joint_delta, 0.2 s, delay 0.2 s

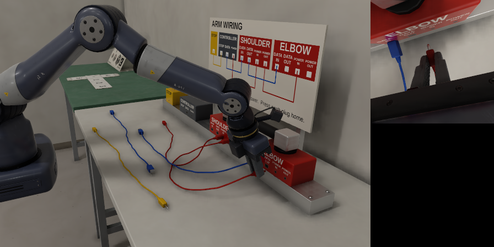R joints 36 64 46 16 52 -44, 644 -366 67, 37 0 -93, 0 -100 0, 12. Torso joints 529. Base. Camera 171 -921 467, 40 84 -36, 90 -43 0

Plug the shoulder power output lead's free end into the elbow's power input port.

R503526446493532509488 B500500500
